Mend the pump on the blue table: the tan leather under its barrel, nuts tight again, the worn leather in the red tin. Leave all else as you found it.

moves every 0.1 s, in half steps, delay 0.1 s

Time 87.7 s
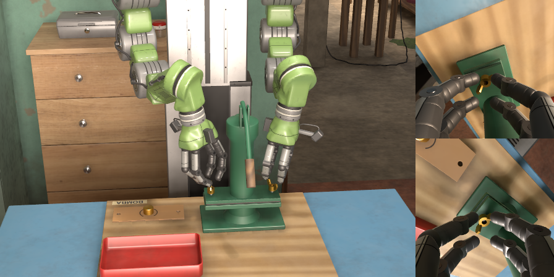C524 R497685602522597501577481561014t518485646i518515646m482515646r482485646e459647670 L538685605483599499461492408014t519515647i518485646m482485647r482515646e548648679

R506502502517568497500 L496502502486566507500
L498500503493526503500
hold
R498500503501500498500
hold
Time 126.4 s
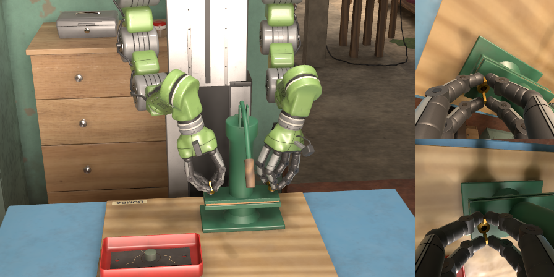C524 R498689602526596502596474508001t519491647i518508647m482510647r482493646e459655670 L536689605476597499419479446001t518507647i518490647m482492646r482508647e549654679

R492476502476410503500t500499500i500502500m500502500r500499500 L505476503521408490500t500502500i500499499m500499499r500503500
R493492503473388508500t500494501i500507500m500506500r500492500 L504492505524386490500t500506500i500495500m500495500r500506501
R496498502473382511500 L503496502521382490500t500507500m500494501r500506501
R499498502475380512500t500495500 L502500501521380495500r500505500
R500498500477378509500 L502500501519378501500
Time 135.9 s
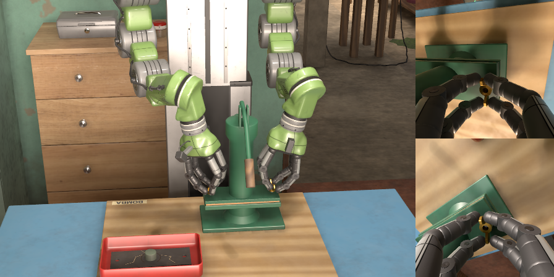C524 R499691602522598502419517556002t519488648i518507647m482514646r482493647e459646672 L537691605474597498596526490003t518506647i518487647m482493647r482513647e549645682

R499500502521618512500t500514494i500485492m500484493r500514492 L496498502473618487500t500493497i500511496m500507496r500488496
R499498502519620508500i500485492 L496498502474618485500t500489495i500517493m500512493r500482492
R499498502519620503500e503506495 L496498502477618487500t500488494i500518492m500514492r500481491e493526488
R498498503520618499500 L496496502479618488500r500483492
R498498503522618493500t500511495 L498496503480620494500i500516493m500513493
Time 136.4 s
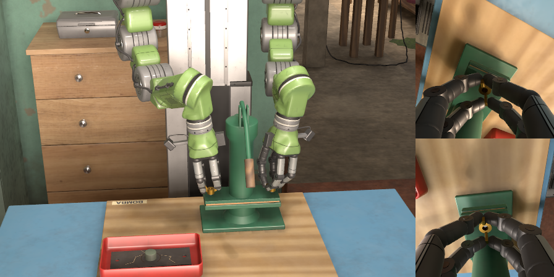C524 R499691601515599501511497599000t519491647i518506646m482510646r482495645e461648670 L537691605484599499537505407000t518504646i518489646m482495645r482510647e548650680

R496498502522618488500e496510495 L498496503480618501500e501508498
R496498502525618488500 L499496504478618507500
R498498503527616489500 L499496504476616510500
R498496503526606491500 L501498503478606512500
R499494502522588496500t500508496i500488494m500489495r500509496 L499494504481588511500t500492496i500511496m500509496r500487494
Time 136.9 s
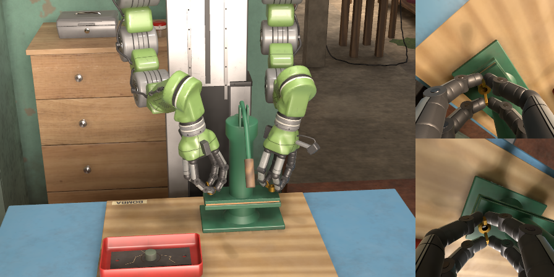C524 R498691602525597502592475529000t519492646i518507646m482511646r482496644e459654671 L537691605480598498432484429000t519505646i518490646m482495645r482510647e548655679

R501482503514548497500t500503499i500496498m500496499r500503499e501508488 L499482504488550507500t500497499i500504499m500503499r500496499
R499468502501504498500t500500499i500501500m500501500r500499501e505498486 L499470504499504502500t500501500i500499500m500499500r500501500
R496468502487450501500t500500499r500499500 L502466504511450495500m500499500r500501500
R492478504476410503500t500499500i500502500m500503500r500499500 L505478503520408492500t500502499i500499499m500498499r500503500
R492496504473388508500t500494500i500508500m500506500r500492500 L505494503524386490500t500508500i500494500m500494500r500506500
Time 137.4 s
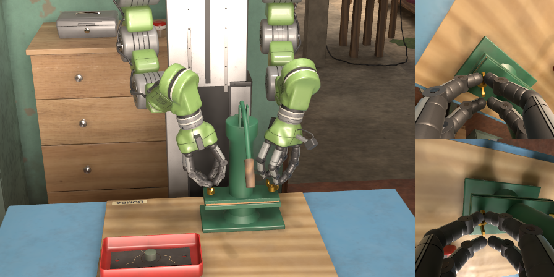C524 R498686602526597502592475531000t519491646i518507646m482511646r482495645e459653669 L537686605479598498433484427001t519506646i518489646m482494645r482511647e549653679

R496498499473382511500m500504500r500491501 L504498501523382491500t500509500i500494501m500492501
R498500499475380512500t500496500m500502500 L503500499522380496500i500496501r500502500
R500498500476378510500 L502500501521378502500i500500501m500495501
R501498503478378507500m500500501r500498501 L501498503520378506500
R499498504480380501500 L502498504519380511500i500501500
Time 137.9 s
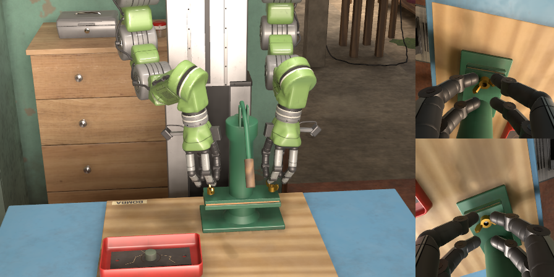C524 R497686601515599502515496599014t519485646i518515646m482516646r482486646e460647669 L538686605484599499534505406015t519515646i518484647m482486646r482515647e548645680

R499498504480380494500 L501498503523380513500
R499500502479378488500 L499498502526380515500
R500500500477380487500 L499500502527382513500e506492502
R500500500476380486500e495498504 L497500501529382510500e503502502
R503500502473382487500 L493502500529384503500e500504500
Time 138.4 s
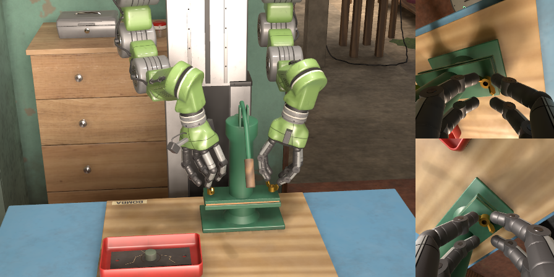C524 R497686601522598502415518549014t519485646i518515646m482516647r482485647e459643671 L538686605474596498597526499014t519515646i518485647m482485646r482515647e549640682

R507504504475392488500 L490502501528394497500e497502498
R505504503483434493500 L493502503518432498500e497502498
R502500501492474497500 L498500503
hold
hold
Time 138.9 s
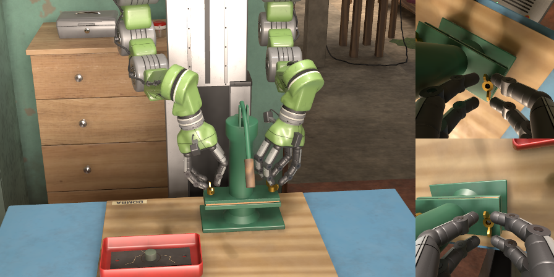C524 R498687602526596503404526498014t519485646i518515646m482516647r482485647e458642672 L537687605476597498584522550014t519515646i518485647m482485646r482515647e549640682

R501514503497492501500t500502500i500498500m500497500r500503500 L501514503501492498500t500498501i500503500m500502501r500496500
R503528502496488499500t500504500i500496500m500495500r500505500 L502528501503488499500t500496501i500505500m500504501r500494500
R502524504504516501500t500504500m500495500r500505500 L499522502496514502500t500495500i500505500m500505500
R499508502513552502500t500504500i500496500m500497500r500505500e502500501 L502508501486552503500t500494500i500502500m500506500r500494500
R501500503520586506500t500504500i500496500m500500499r500505500 L501500503477586502500t500494499i500500499m500506499r500499499
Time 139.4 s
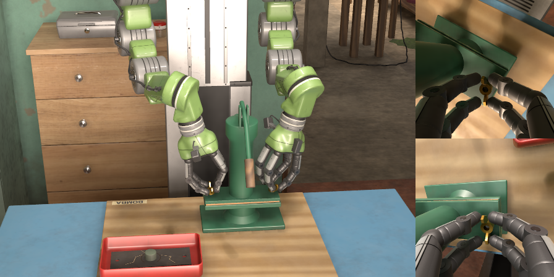C524 R499691602526596503404526504007t519489646i518512646m482513647r482489647e458644672 L537691605475597498586523545007t519511647i518488647m482489647r482511647e549642682

R503498502525606512500t500499500i500496500r500505500 L501500503471606500500t500495500m500506500
R503498502526616515500t500499500i500496500r500505500 L499498502470614494500t500499499i500504499m500503499r500495498
R502498501523618516500i500496500m500499500 L499498502471616490500t500497498i500511497m500507497r500488496
R501498503520618513500t500503499i500498499m500496499r500503499 L497498501473618487500t500493496i500517494m500512493r500482493
R501498503518618510500t500508497i500493496m500490496r500508495e506504494 L496498502476618486500t500491495i500518492m500516491r500481491e493526488
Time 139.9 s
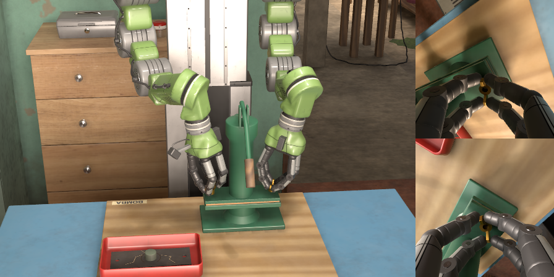C524 R499691602517599501449507586003t519487647i518507647m482515647r482496647e460645671 L537691605478597499584519449001t519506646i518489647m482493647r482509647e549647681

R499498502519618503500t500513495i500487493m500484493r500513492 L498498503477618487500i500516493
R499498502518620498500t500513494i500487493m500484493r500514492 L498496503479618488500
R498498503520620492500 L498496503480618494500i500514494
R497498505522618488500 L499496504480618501500e500502500
R497498505525618488500r500514493 L502496504478618507500m500514493
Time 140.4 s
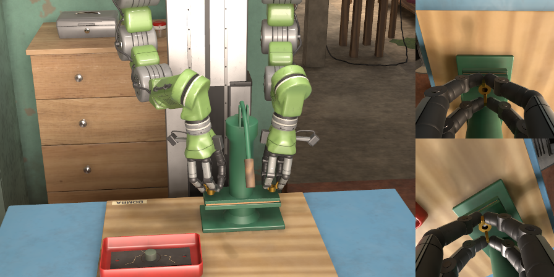C524 R499691601520598501560487579000t519490646i518506645m482512646r482497645e460650671 L537691605486599499484497401000t519506645i518491646m482494646r482509647e547653679

R499496504527614489500 L502498504478616512500
R501496506527604492500 L502496504478606512500
R501494506523588494500t500508497i500489495m500489496r500510495 L502494504481588511500t500492497i500510497m500510495r500486494
R501482506514548497500t500503499i500496499m500496499r500503499 L502482504488548507500t500497499i500503499m500504498r500495498
R501468506501504498500t500500499i500501500m500501500r500499501 L502468504499504502500t500500499i500499500m500499500r500501500
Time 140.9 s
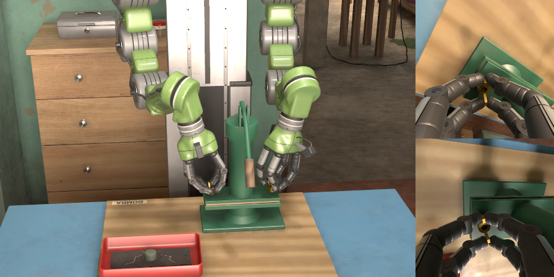C524 R498691601526597501596474509001t519489647i518506646m482513646r482497645e459654671 L537691605477597498419480444000t519507646i518491646m482494646r482509647e549655679

R499468504487450501500t500500499i500502500r500499500 L504468505511450495500t500501499i500499499
R495478504476410503500t500499499i500503499m500503500r500499499 L506480506520410492500t500502499i500498499m500497500r500503500
R493492503474388507500t500496500i500507500m500505500r500493500 L505494503524388490500t500507501i500494501m500492501r500507500
R496498499473382511500i500507501m500503501r500490501 L503498499523380491500t500507501r500506500
R498500499475378512500t500498501i500506501m500501500r500491501 L501500498522378496500i500497501r500504500
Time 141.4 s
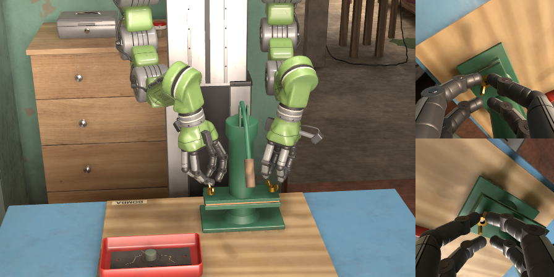C524 R498686602522598502572482567007t519487646i518510645m482515646r482493646e459649670 L538686605484599499468493405008t519511646i518487646m482489646r482513647e548649679

R500498500476378510500t500499501i500504501 L500500500519378501500m500497500
R501498503479378505500m500499500 L502498504520380506500
R499498504480380501500r500498500 L502498504521380512500
R498498503479380495500 L501498503522380515500i500499500
R499500502481380489500 L501500503524380514500
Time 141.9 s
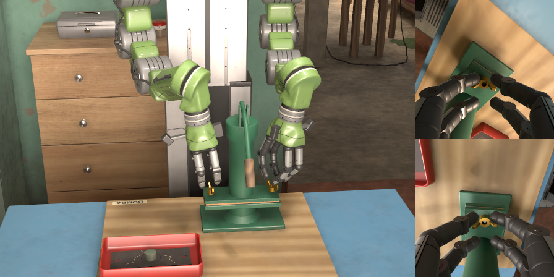C524 R497686602515599501472503596014t519485647i518515646m482515647r482485646e461643670 L538686605480598499569513429013t519515646i518485646m482485647r482515647e549642681

R500498500478380485500 L499500502528382512500e504492501
R501500503475380483500 L497500501529382510500e504506498
R503502502473384487500 L493502500529384503500e498508499
R508506503473392489500t500503500i500498500m500497500r500502500 L490506501527392499500t499498500i500502500m500503500r500496499
R505518503480422494500t500505500i500496500m500495500r500504500 L492518502521424497500t499496500i500504500m500505500r500494499e496502499
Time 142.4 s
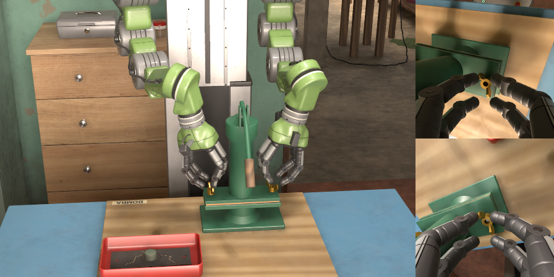C524 R498686602525597502405524519014t519485647i518515646m482515647r482485646e458640672 L537686605475597498592525530014t519515646i518485646m482485647r482515647e549641682

R501530503489462498500t500506500m500495500r500504500e499506502 L496530502511462498500i500504500e498514499
R499526502502512501500t500505500i500496500m500499501r500505500 L499522502497510501500t500496500i500504500m500505500r500495500
R502510501513552502500t500501500i500496500m500501500r500505500 L500506500485552504500t500496500i500505500m500505500r500496500
R502500501520586506500i500496500r500505500 L502500501476586503500i500499500m500505500r500501500
R502498501524606511500i500495500r500505500 L501500503471606500500t500496501i500499500m500505500r500501500
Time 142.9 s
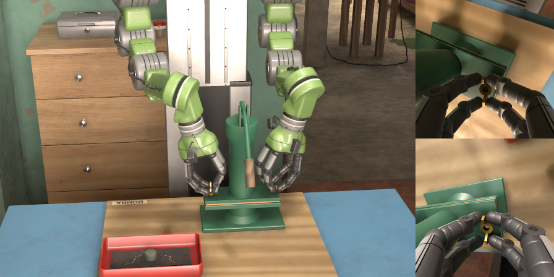C524 R499691602525597502407523528003t519490647i518509646m482514647r482491647e458642673 L537691605474597498594526522003t518508646i518489647m482492647r482510647e549644682

R502498501524616514500i500495500r500505500 L501498503470614494500t500496501m500500499
R502498504524618514500t500505498i500497498m500493498r500503498 L499498502471616490500t500498499i500509497m500506497r500491497
R502498504521620512500t500510496i500492496m500486495r500508496 L498498503473618487500t500495496i500516494m500512494r500484494
R501500503519618511500t500514494i500487493m500481492r500513493 L496498502477618484500t500492494i500521491m500517491r500480491
R501498503519618503500t500513494i500486493m500484493r500514493 L498498503478618485500i500516493m500516492r500483492
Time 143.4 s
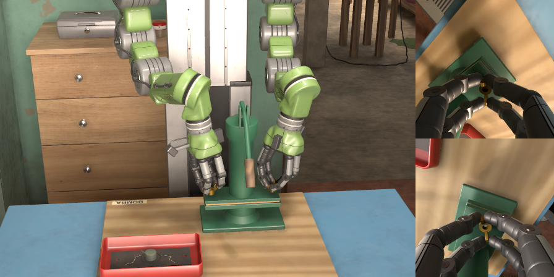C524 R499691602515599501469504595000t519491647i518506646m482511647r482495646e460644671 L537691605480598499572514432000t518506646i518490646m482494646r482510647e549648681

R501498503518618498500r500514492 L499498502478618490500i500514494
R498498503522618493500 L499498502479618495500
R498498503524618490500 L501496503480618501500
R499498504525618488500e490516501 L501498503479618505500i500513495e504508498
R499496504527616489500 L501498503479616510500
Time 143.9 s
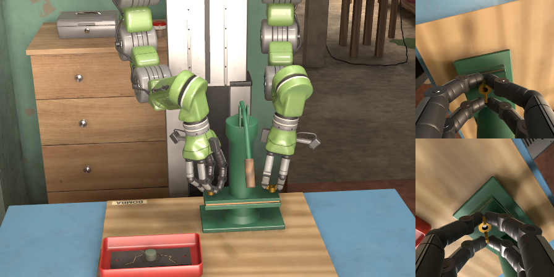C524 R499691601521598502575483564000t519492646i518507646m482511646r482496645e460650671 L537691605484599499464493407000t518506645i518491646m482495646r482510647e548653679

R499496504526606491500 L502496504478606512500
R502494504523588494500t500508496i500488494m500489495r500510495 L502494504479588510500t500493497i500509497m500511495r500487494
R504482505514548497500t500503499i500496498m500496499r500503499 L501482503488548507500t500497499i500503499m500504498r500495498
R502468504501504498500t500500499i500501500m500501500r500499501 L501470503499504502500t500500499i500499500m500499500r500500499
R498468503486450500500t500500499i500502500r500499500 L502466504509450497500t500501500i500499500m500499500r500501500
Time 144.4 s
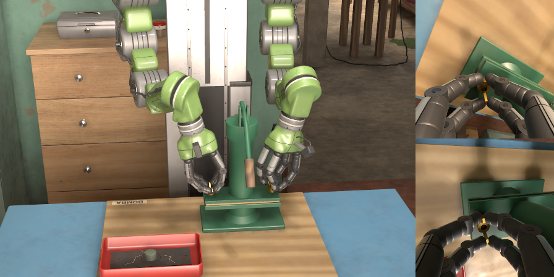C524 R498690601526597502596474507001t518489647i518506646m482511647r482494645e459653671 L537690604477597498419480445001t518507646i518490647m482494646r482510647e549655679

R495476504476408503500t500500499i500503500m500503500r500499499 L506480506520410492500t500502500i500499500m500498500r500504501
R493492503473388508500t500496500i500507500m500505500r500494500 L507494504524388490500t500507500i500494500m500491500r500506500
R496496499473382511500t500495500i500507500r500492501 L504498501523382491500t500507501
R498500499475380512500m500502500r500493501 L501500498522378496500i500497501
R500498500477378509500r500495501 L500500500519378501500t500503501i500499501m500497501
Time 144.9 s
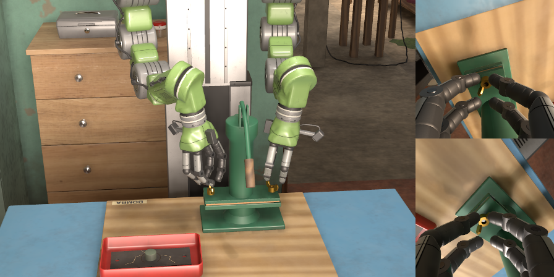C524 R497686602519598502556488582011t518486646i518513646m482515646r482489645e460647670 L538686605485599499490497401012t518513646i518486646m482487646r482515647e548648680

R499498502479378505500 L502500504520380506500
R499498504480378501500t500500501 L502498504521380512500
R499498504479378495500e496478507 L501498503524380514500e504486501
R499498502478380490500 L501498503526380515500
R499500502478380485500 L499498502527380513500
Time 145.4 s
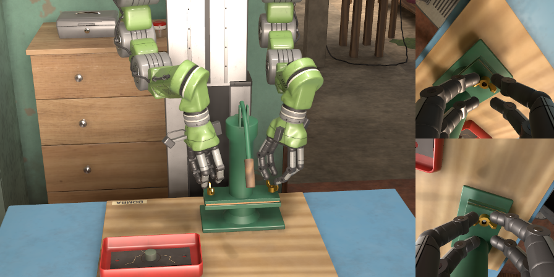C524 R497686602517598501443509581014t518485647i518515646m482515646r482485646e460640672 L538686605477597499587520456014t518515647i518485647m482485647r482516646e549641681

R501502503477380484500 L497500501529382507500e502496504
R503502502473382487500 L493502500529384503500e498508499
R506504502473394489500e496508502 L490504501527394499500
R506502502483434493500 L492502502518432498500
R502500501492474497500
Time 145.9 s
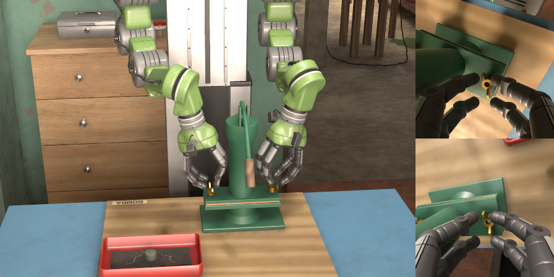C524 R499687602526597502403526503014t518485647i518515646m482515646r482485646e458639672 L537687605476597498586523545014t518515647i518485647m482485647r482516646e549640682

hold
hold
R501516503498492499500t500504499i500498500m500498500r500502500 L501516503503490499500t500497500i500503500m500503500r500497500
R501530503497488501500t500506499i500496500m500496500r500504500 L501530503503486499500t500495500i500506500m500505500r500495500
R499524502504516501500m500496500 L499524502494514501500t500495500m500506500
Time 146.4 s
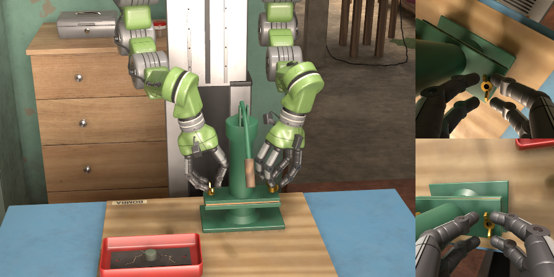C524 R499689602527596503404527494011t518487647i518514646m482515646r482486646e458641672 L537689605476597499582521553011t518514647i518486647m482486647r482515647e549640682

R499506502512552503500t500504500i500496500m500501500r500504500 L499506502486552503500t500495500i500501500m500506500r500495500
R501500503520584506500t500499500i500496500m500501500r500504500 L501500503477586502500t500495500m500506500r500499500
R501498503524606511500i500496500r500504500 L501500503471606500500t500495500m500505500r500500499
R501500503526616515500i500496500r500504500 L501500503470614494500t500498499i500507498m500503498r500495498
R502498501523618516500i500496500r500504500 L499498502471616490500t500496497i500513495m500508495r500489495
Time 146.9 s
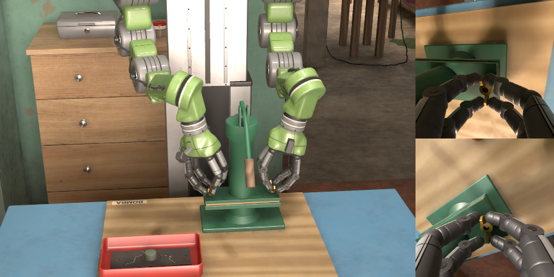C524 R499691602522598501419517556004t518488647i518508646m482515647r482492646e459643672 L537691605474597498596526490003t518506647i518486648m482494647r482513647e549644682

R502498501521618512500t500503499i500498499m500496499r500502499e508502491 L498498503473618487500t500493495i500519492m500513492r500483493e493526488
R501498503519620508500t500507497i500493496m500490496r500507496 L497498501477618484500t500492496i500519492m500516492r500483493
R501498503519620503500t500511495i500488493m500484493r500512493 L499496502478618485500t500492496i500516493
R501498503520618499500t500512495i500486493m500485493r500512493 L499496502480618491500r500485493
R499498502522618493500i500487494m500486494r500512494 L499498502479618495500t500491496
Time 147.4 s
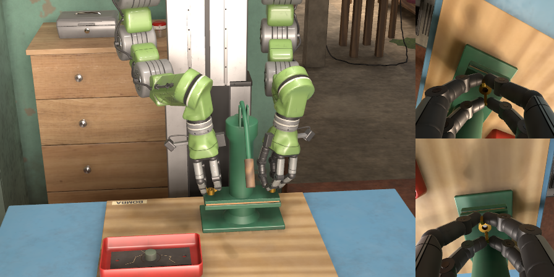C524 R499691602516599501521495598000t518489646i518505645m482512645r482496644e461647671 L537691605485599500527504404000t518506645i518491646m482494646r482510646e547651679

R498498503522618488500m500487495 L501498503480618501500
R498498503525618488500 L501498503478618507500
R499498504527616489500t500510496 L501498503478616512500
R501498503527604492500 L502498504478606512500i500513494m500514492r500484492
R501494503524588497500t500508497i500490495m500490496r500509496 L501494503479590510500t500493496i500510496m500511494r500488494
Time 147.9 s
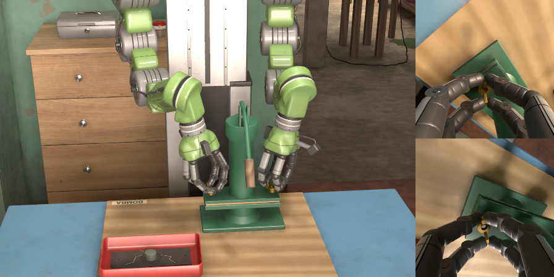C524 R499692601526597502592475529000t518489646i518505646m482511646r482496644e459653671 L537691605480598498432484429000t518506646i518492646m482495646r482510647e548656679

R502482504513548499500t500503499i500497498m500497499r500503499 L501482503488548507500t500497498i500503499m500504498r500496498
R502470504501504498500t500500499i500501500m500501500r500499500 L501468503499504502500t500500499i500499500m500499500r500501500
R498468503487450501500t500500499i500502500r500499500 L502466504511450495500t500501500i500499500m500499500r500501500
R492480504476410503500t500500499i500503500m500503500r500499499 L506480506520410492500t500502500i500499499m500498500r500503500
R493492503473388508500t500497500i500508501m500504500r500493501e501490498 L505494503524386490500t500507501i500494500m500491500r500506500e496458507
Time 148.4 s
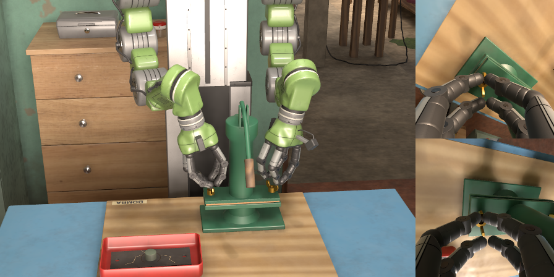C524 R498687602525597502592475531001t518488646i518506645m482512646r482495645e459651670 L537686605480598498433484427001t518507645i518490646m482494646r482510646e549654678

R496498499473382511500i500508501m500502501r500492502 L504498501523380491500t500507501i500495501m500491501r500504501
R499498497475378512500i500507501m500502501r500492502 L503500499521380495500i500496501r500503501
R499502502478378512500 L502502501519380501500r500501500
R499498502478378507500 L501498503520378506500t500501500
R499498504480380501500t500499501 L502498504521380512500t500501500
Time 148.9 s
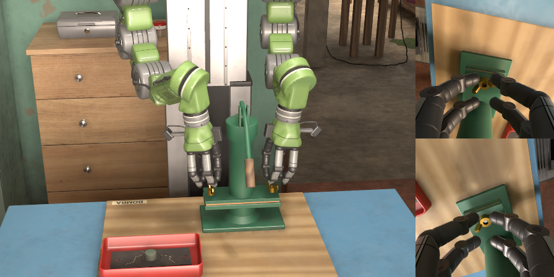C524 R497687601514599502504498600013t518486646i518515647m482515647r482486646e461645670 L538686605484599499543506410013t518515646i518485647m482485647r482515647e548643680

R499498504480380494500r500499500 L501498503522380515500
R499498502481380489500e495496504 L501500503524380514500e507486504
R499498502478378485500e497502498 L499498502527382513500e504496501
R502500501475380483500e494506501 L497500501529382510500e503502499
R503504502473384487500e493506503 L493502500531384504500e500502500
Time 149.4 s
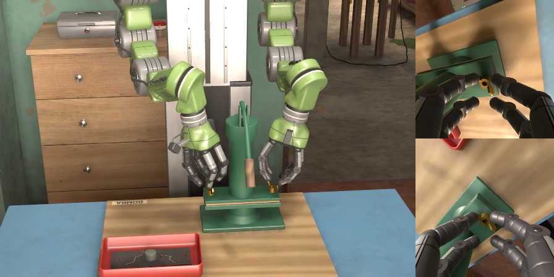C524 R498687602522597502415519549014t518485647i518515647m482515647r482485646e459644671 L538686605474597498597526499014t518515646i518485647m482485647r482515646e549640682

R506506502472392488500t500504500i500497500m500497500r500502500 L489506502529392500500t500497500i500503500m500503500r500498500e497504498
R505518503480422494500t500506500i500495500m500495500r500505500 L492518502519424496500t500495500i500505500m500505500r500495500
R501528503489462498500t500506500m500495500 L496528502509462497500m500505500
R501524503503512499500t500506500i500495500m500501500r500505500 L499522502497510501500t500495500i500505500m500505500r500495500
R501510503513552502500t500501500i500495500m500501500r500505500 L501508503485552504500t500495500i500501500m500505500r500495500
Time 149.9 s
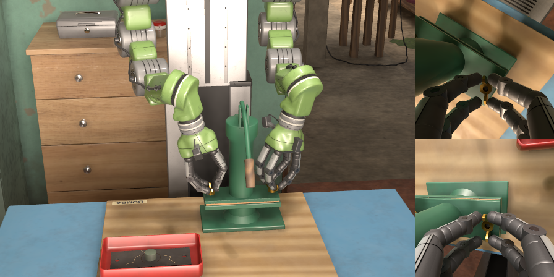C524 R499691602526596502404526494005t518490647i518511647m482512647r482489647e458645672 L537691605476597498582521553006t518511646i518488647m482489647r482511647e549641682

R502500501522586507500i500495500r500505500 L502500501476586503500t500495500m500505500r500500499
R502500501525606512500i500499500r500505500 L501500503471606500500t500499500i500503499m500501499r500498499
R502498501524616514500t500508497i500496498m500493497r500504498 L499500502470614494500t500497498i500510496m500507496r500492496
R501498503523618516500t500512495i500491495m500485494r500509495 L499500502471616490500t500494496i500517493m500512494r500484494
R501498503521618512500t500515493i500485492m500481491r500513492e507500493 L499498502474618485500t500491495i500519491m500516492r500482492e493526488
